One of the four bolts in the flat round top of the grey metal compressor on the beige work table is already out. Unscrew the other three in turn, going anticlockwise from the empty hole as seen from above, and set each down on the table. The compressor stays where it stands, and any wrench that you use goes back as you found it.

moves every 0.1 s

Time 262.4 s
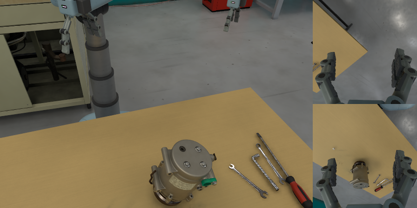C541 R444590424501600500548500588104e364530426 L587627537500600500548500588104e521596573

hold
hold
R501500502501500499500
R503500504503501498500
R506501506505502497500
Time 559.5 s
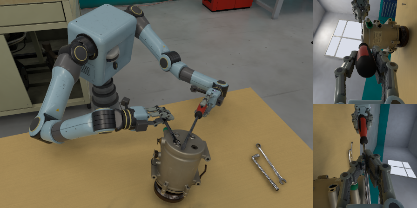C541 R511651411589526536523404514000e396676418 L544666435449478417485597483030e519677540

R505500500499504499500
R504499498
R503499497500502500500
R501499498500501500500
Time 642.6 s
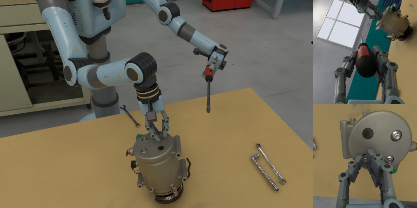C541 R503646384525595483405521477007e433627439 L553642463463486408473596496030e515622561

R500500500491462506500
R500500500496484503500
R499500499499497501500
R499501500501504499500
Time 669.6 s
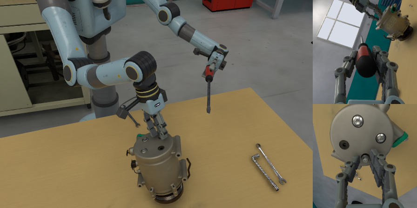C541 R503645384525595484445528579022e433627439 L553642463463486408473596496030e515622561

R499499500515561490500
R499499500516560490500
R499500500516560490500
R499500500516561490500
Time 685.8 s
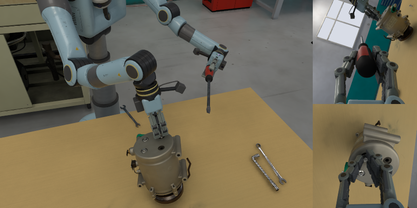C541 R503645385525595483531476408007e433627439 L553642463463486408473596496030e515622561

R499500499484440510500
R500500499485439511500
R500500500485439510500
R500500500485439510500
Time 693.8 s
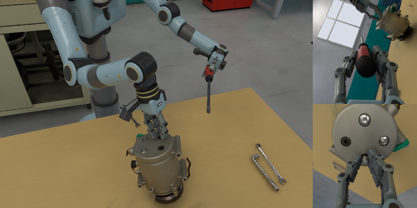C541 R503646384525595484432530567014e433627439 L553642463463486408473596496030e515622561

R500499501484440510500
R500499501484439510500
R500499501484439510500
R500499501485439510500
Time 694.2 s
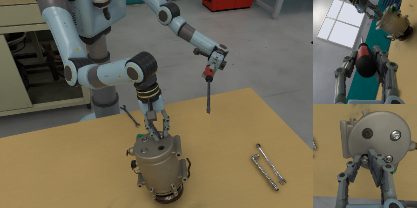C541 R503646384525595483405521477014e433627439 L553642463463486408473596496030e515622561

R499498501488452508500
R499497501493474504500
R499496501
hold
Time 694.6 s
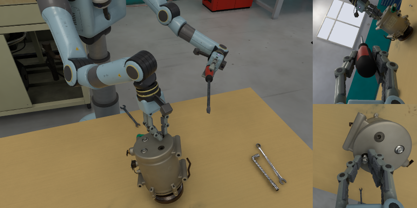C541 R503645385525595483417513446014e433627439 L553642463463486408473596496030e515622561

hold
hold
R498495501
R497491502
R496486503
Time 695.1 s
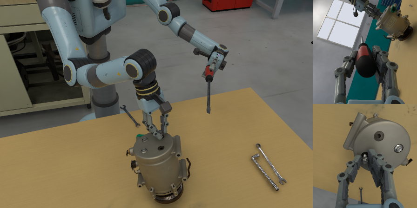C541 R503643385525595483417513446014e433627439 L553642463463486408473596496030e515622561

R496485503
R497489502
hold
hold
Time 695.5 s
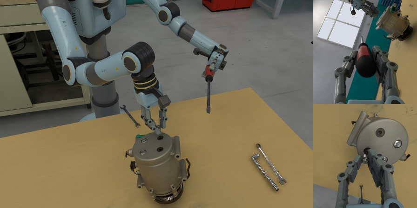C541 R502639386525595483417513446014e433626438 L553642463463486408473596496030e515622561

hold
hold
hold
hold
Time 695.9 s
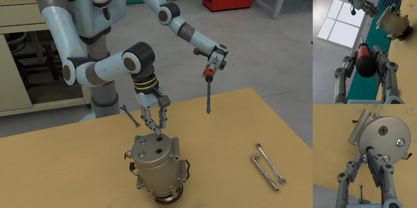C541 R502640386525595483417513446014e433626438 L553642463463486408473596496030e515622561

hold
R492498498502508500500
R483498497504518499500
R472496495506530498500
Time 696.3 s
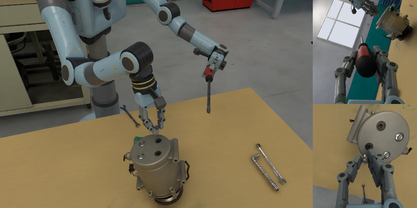C541 R499639385524596483411514456014e431626437 L553642463463486408473596496030e515622561

R465496495507538497500
R461498493508543497500
R460504493508544498500
R460512492508545498500
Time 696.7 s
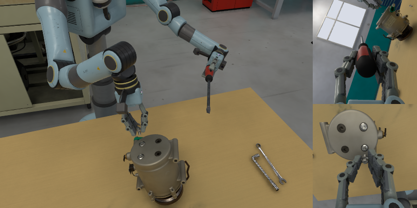C541 R484639383518597481403520511014e419626433 L553642463463486408473596496030e515622561

R459519490508545498500
R459523489508544498500
R460524489508544499500
R465527491508544499500
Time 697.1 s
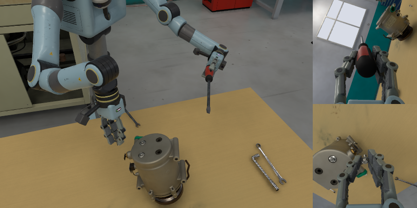C541 R468648378510598484428518567014e404626430 L553642463463486408473596496030e515622561

R470530492507545499500
R477537494507545498500
R482543495507544498500
R484548498507544499500
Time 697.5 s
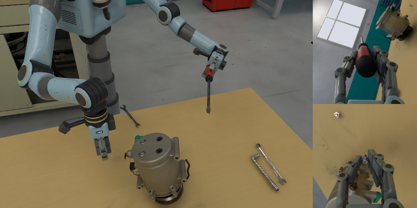C541 R459663376504599491480510598014e397627431 L553642463463486408473596496030e515622561

R485550499507543500500
R489553500505539501500
R493554500504533501500
R497546501502524501500
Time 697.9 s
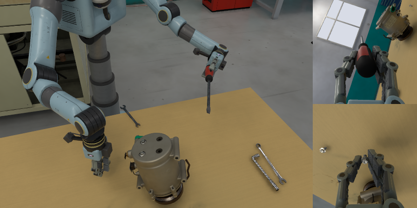C541 R454684375501600498534501594014e399632435 L553642463463486408473596496030e515622561

R498533502501516501500
R499517503500508501500
R500505502500503500500
hold
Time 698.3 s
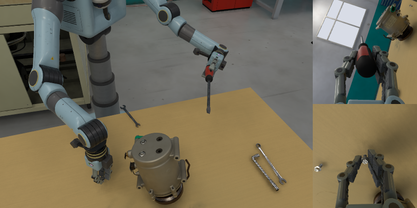C541 R454693375500600500548500588014e402634437 L553642463463486408473596496030e515622561

R500499500
hold
R500503500
R500509500
R500514500
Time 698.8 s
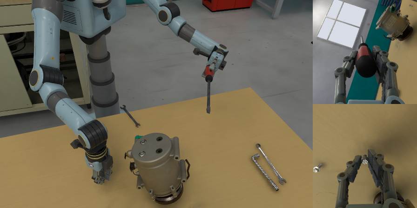C541 R454695375500600500547500588014e403634437 L553642463463486408473596496030e515622561

R499513501
R499509501
R500505501
R500504500
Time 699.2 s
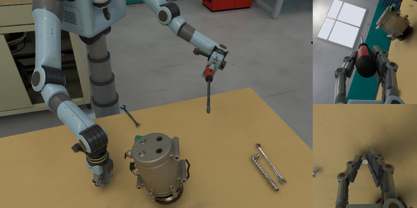C541 R454699375500600500547500588014e404635438 L553642463463486408473596496030e515622561

R500503500
hold
R499502501
hold
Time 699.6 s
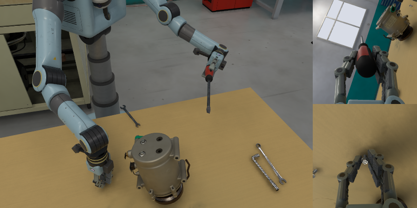C541 R454699375500600500547500588013e404635438 L553642463463486408473596496030e515622561

hold
hold
R499500500
R499500500501501500513
hold
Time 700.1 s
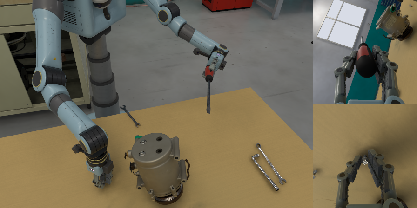C541 R454700375500600500548500588015e404635438 L553642463463486408473596496030e515622561

R500499500500500500500
hold
R500497501
R500486501
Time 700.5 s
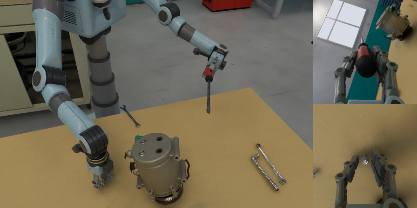C541 R454700375500600500548500588026e404635438 L553642463463486408473596496030e515622561

R500475500
R500478500
hold
R499499500
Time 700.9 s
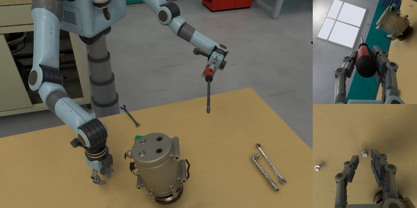C541 R454693375500600500548500588026e402634436 L553642463463486408473596496030e515622561

hold
hold
hold
R500488500499506500500
R501475499499514499500
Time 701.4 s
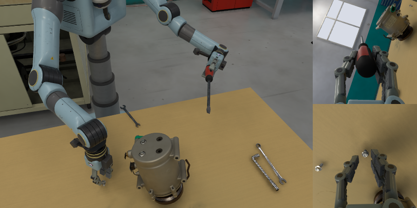C541 R454692375500600500550500587026e402634436 L553642463463486408473596496030e515622561

R502458498498523499500
R502449499497530498500
R505446500496537497500
R507449501496542496496
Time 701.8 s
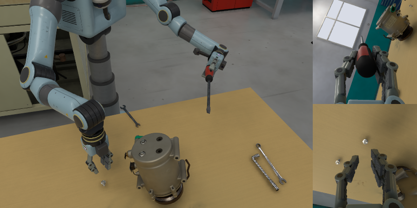C541 R455673375502600495579501561026e397629432 L553642463463486408473596496030e515622561

R510453501496544494500
R511457501496545493500
R512461503496545492500
R514465504498546491500
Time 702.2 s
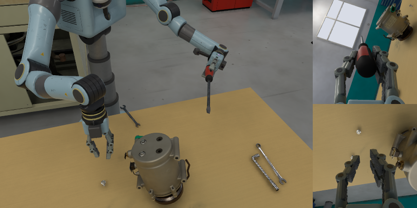C541 R458658375505599488599496513022e396625430 L553642463463486408473596496030e515622561

R519472505500546489500
R524479505502546488500
R528483506503545487500
R530485507504545487500
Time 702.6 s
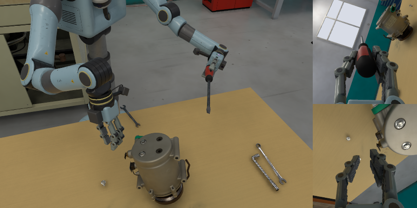C541 R468646377512598483581481445022e402624429 L553642463463486408473596496030e515622561

R531486507506544486500
R530489508508544486500
R530495508511544487500
R529501509512542488500
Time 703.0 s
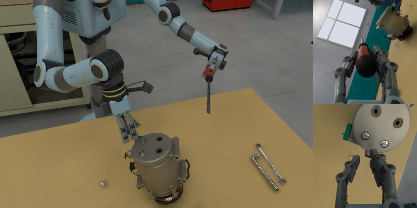C541 R478642380519597484538477411022e412625431 L553642463463486408473596496030e515622561

R525503509511535490500
R518503507509525492500
R510505504505514496500
R505507501
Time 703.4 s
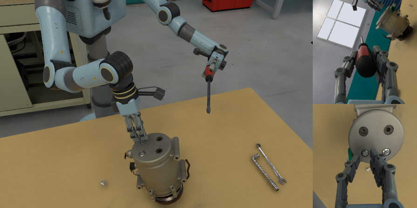C541 R488644383526596488493490401022e417626433 L553642463463486408473596496030e515622561

R502506500
hold
hold
hold
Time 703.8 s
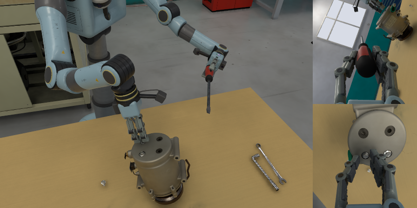C541 R489646383525596488492490401022e418627434 L553642463463486408473596496030e515622561

R499504500500500499500
R500509499
R501511498
R502508499
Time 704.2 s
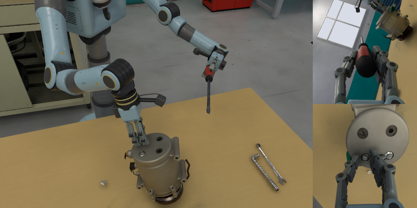C541 R489649382526596488492490401022e417628434 L553642463463486408473596496030e515622561

R501505500
hold
hold
hold
R500501501
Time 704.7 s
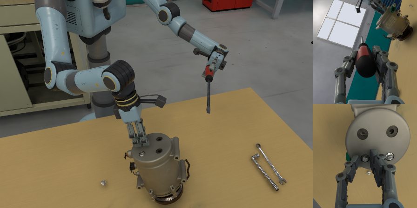C541 R489649382527596488492490401022e417628434 L553642463463486408473596496030e515622561

R500502501500500500484
hold
hold
hold
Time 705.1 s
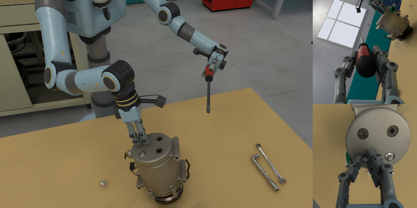C541 R489650382527596488492489401008e417629434 L553642463463486408473596496030e515622561

hold
hold
R500501501499496501497
R500501500494477503500
R500501500488455506500
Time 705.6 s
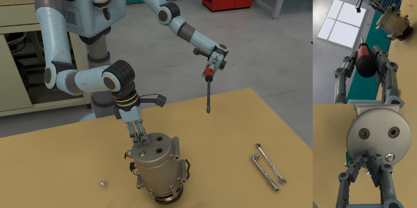C541 R489650382526596488503487401007e417629434 L553642463463486408473596496030e515622561

R500501500485442507500
R500501500484439507500
R500501500484438507500
R500501500484438508500
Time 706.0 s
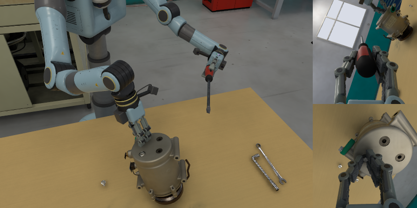C541 R489650382527596488574472438007e417629434 L553642463463486408473596496030e515622561

R500501500484438508500
R500501500484438507500
R500501499484438507500
R500500499484439507500
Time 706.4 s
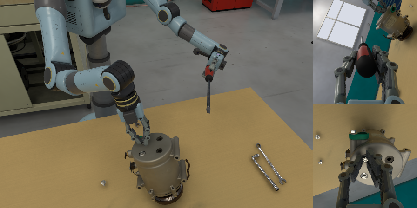C541 R489650382526596488595476520007e417628434 L553642463463486408473596496030e515622561

R501500500484439507500
R501500500484438507500
R501500500484438507500
R501500500483439507500
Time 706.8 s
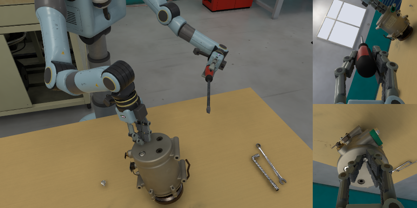C541 R489650382526596488548497588007e417628434 L553642463463486408473596496030e515622561

R501500501483439507500
R501501501484439507500
R500500500484439507500
R500501500484439507500
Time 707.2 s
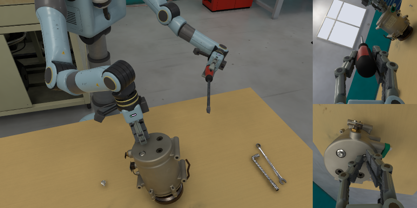C541 R489649382526596488467520592007e418628434 L553642463463486408473596496030e515622561

R500501500484439507500
R500501501484439507500
R500501501484439507500
R500501501484439507500
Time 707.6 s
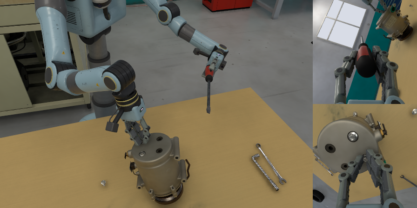C541 R489649382526596488413529541007e418628434 L553642463463486408473596496030e515622561

R500501501484439507500
R500501501485443506516
R500501501490462504500
hold
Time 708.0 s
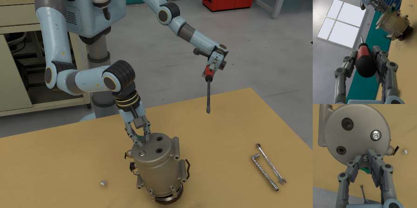C541 R489649382526596488412519457016e418628434 L553642463463486408473596496030e515622561

R500500500499497500500
R500500500501504500500
R500500500506523497500
R500501500512545495500
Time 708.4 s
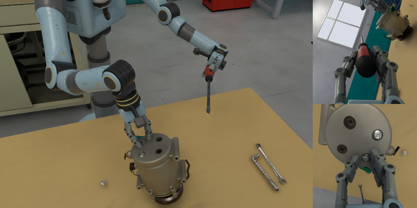C541 R489649382526596488409521465023e418628434 L553642463463486408473596496030e515622561

R499501499516558493500
R500501499517562493500
R500501499517562493500
R500501500516562493500
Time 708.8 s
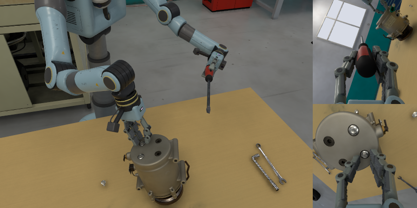C541 R489649382526596488416529546023e418628434 L553642463463486408473596496030e515622561

R500501500516561493500
R500501500516561493500
R500501499516561493500
R499501500516561493500
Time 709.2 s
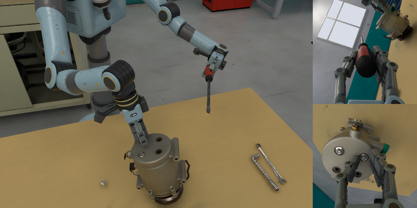C541 R489649382526596488482517597023e417628434 L553642463463486408473596496030e515622561

R499501500516561493500
R500501500516561493500
R500501500516562493500
R500501500516562493500
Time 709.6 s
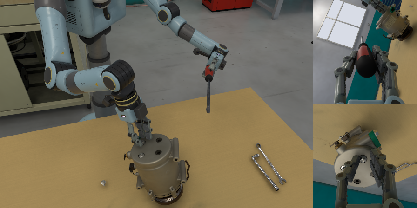C541 R489649382526596488561493579023e417628434 L553642463463486408473596496030e515622561

R500502500517561493500
R500501500517561493500
R500502500516561493500
R501502500516561493500
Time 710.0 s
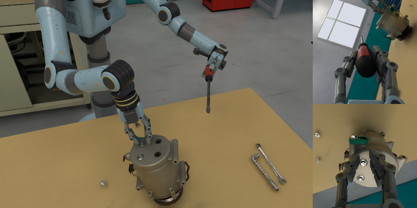C541 R489649382526596489596474504022e417628434 L553642463463486408473596496030e515622561

R500502500516561493500
R500502500516562493500
R500502499516562493500
R499503500517561493500
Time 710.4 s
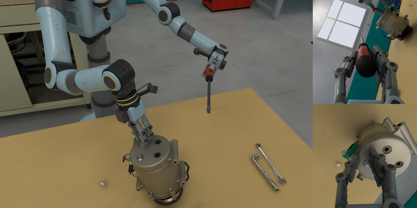C541 R489649382526596488562474427023e417628434 L553642463463486408473596496030e515622561

R499502500516561493500
R499502500515557494500
R500501500510538496500
R500501500505517498500
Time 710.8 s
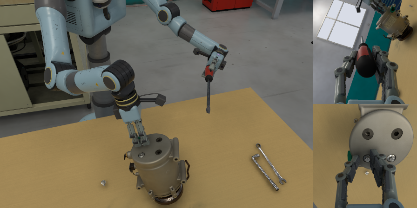C541 R489650382526596488499488401023e417629434 L553642463463486408473596496030e515622561

hold
hold
hold
R500500499496485502500
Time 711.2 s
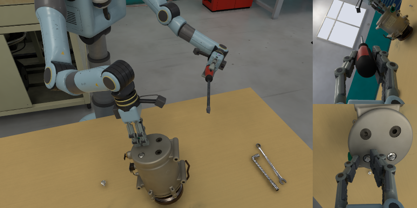C541 R489649382527596488491490401023e417628434 L553642463463486408473596496030e515622561

R499499497492471504500
R499499498490463505500
R499500499490465504483
R500500500494477503500
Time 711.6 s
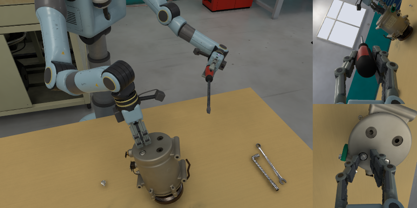C541 R489649381526596488534479408022e417628434 L553642463463486408473596496030e515622561

R500500500
hold
R501499500500500499500
hold
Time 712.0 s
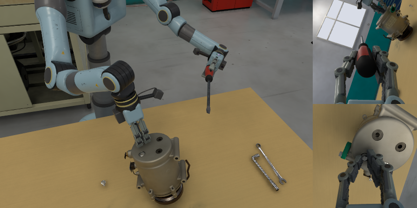C541 R489650381525596488542478412010e417628434 L553642463463486408473596496030e515622561

R501499500499497500500
R501499500494478502500
R501499500488456505500
R500499500485443506500
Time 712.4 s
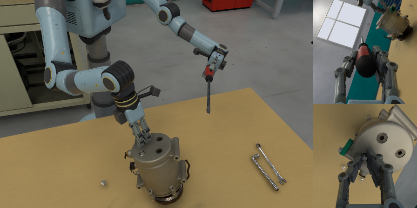C541 R489650381526596488566474429009e417628434 L553642463463486408473596496030e515622561

R500499500484441507500
R499499500484440507500
R499499500484440507500
R499499500485440507500
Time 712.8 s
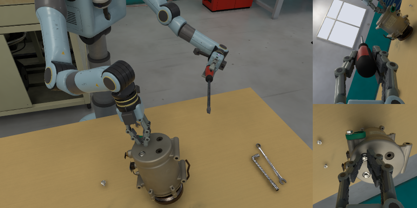C541 R489649381526596488596473496009e417628434 L553642463463486408473596496030e515622561

R499499500485440507500
R498500501484440508500
R498500501484440508500
R498500501484440508500
